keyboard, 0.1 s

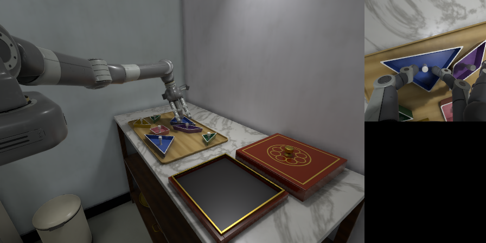R -28 380 1041, 26 97 3, 21 -3 -98, 31, tips 0 -28 176, 30 125 157, 0 26 178, -30 125 157. Camera 1241, -2 38 92, 100 5 0

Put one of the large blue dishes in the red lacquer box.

> f1 x9
